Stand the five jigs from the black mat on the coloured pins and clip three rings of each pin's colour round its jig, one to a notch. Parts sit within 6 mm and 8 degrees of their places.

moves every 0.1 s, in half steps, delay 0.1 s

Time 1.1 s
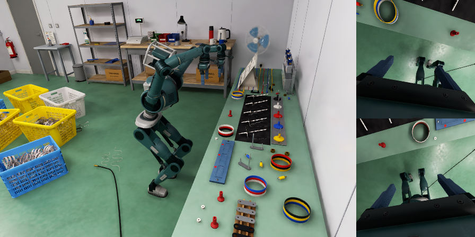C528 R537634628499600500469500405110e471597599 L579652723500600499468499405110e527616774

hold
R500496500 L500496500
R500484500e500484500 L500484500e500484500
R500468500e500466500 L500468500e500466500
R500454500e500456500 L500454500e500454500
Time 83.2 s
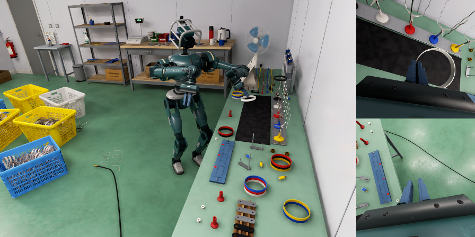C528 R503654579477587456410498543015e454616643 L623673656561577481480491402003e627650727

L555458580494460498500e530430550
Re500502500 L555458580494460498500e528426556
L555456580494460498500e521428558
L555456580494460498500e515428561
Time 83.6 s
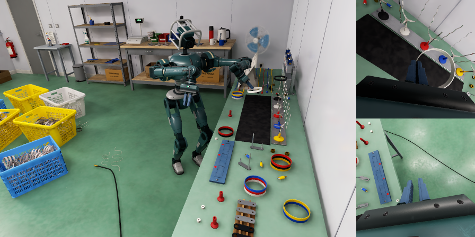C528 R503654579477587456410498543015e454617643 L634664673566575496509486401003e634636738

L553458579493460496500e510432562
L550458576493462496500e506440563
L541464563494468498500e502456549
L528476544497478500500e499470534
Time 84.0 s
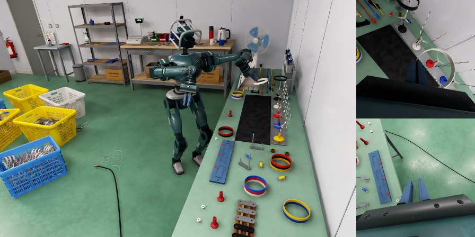C528 R503654579477587456410498543015e454616643 L645656689567574510535480408003e636622751

L516488522498488499500e497478516
L506494508e498486509
Le497490500
L500500500500500500500
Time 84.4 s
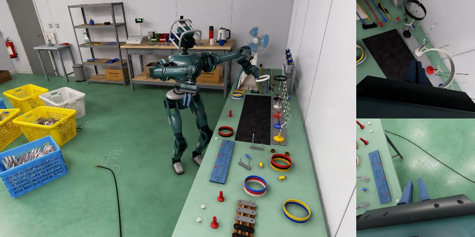C528 R503654579477587456410498543015e454617643 L648653693566573514542479412003e636617756

hold
L500500500
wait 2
L522500506e498490511
L545502513e499488526
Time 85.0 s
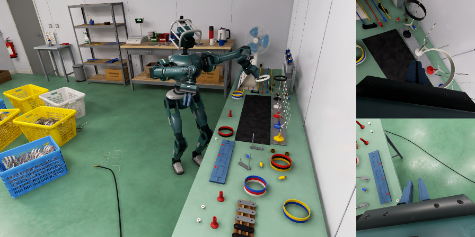C528 R503654579477587456410498543015e454616643 L648653693566573514542479412003e636616756

L572502521502500501500e504502535
L588506524e507514538
L582518522
L562528514
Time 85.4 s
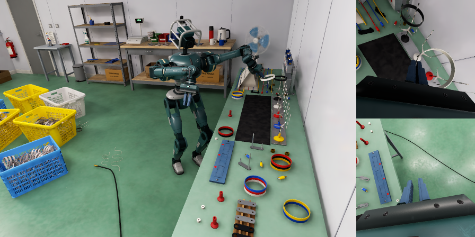C528 R503654579477587456410498543015e454616643 L661654697566574515542480412003e636616762

L533544505
L513554498
L502548486
L502532473
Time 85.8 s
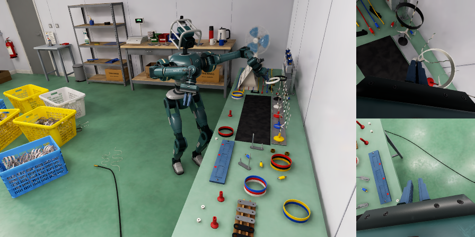C528 R503654579477587456410498543015e454616643 L670662699566574515542480411003e637621765

L514514469500500500500
L528506474
L543500482
L552498490
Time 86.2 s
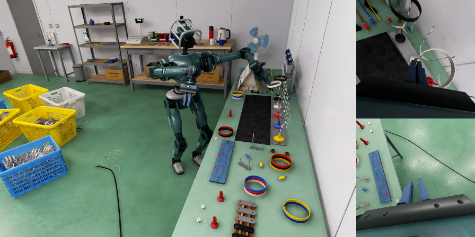C528 R503654579477587456410498543015e454616643 L673667693566574515542480412003e637621759

L553496494
L548498497
L540500509
L534500519
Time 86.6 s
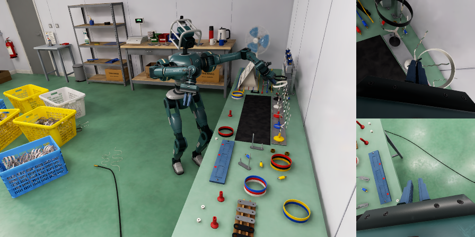C528 R503654579477587456410498543015e454616643 L683666692566574515542480412003e637622757

L534500519
L536498508500500500500
L534500501503500505500
L528500495506500511500
